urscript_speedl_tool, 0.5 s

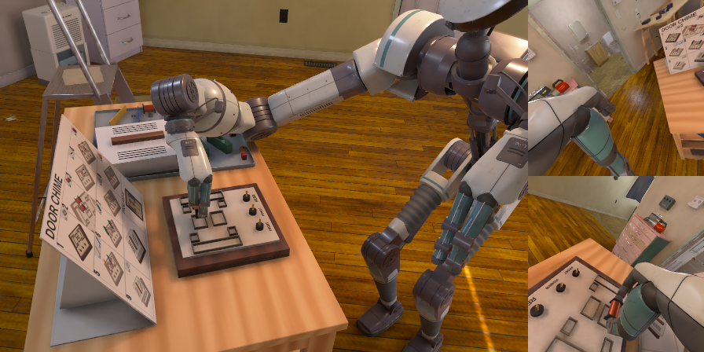R -121 645 804, 0 100 0, 31 0 -95, 21, tips 22 30 153, 23 85 154, 9 56 79. L 326 437 495, -1 100 0, 72 0 70, 119, tips 22 14 152, 30 -130 154, 6 -130 154. Base. Camera 732, 3 57 82, 100 -5 0

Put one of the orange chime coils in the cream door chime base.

speedl(in_tool([-0.001, 0.000, 0.020, 0.02, -0.01, 0.00]), a=5) # right
rq_move(243) # right
set_thumb([0.000, 0.000, 0.000]) # right
set_index([0.000, 0.000, 0.000]) # right
set_middle([0.000, 0.000, 0.000]) # right
speedl(in_tool([0.000, 0.000, 0.000, 0.00, 0.00, 0.00]), a=5) # left
rq_move(0) # left
set_thumb([0.000, 0.000, 0.000]) # left
set_index([0.000, 0.000, 0.000]) # left
set_middle([0.000, 0.000, 0.000]) # left
set_base([0.000, 0.000, 0.002])
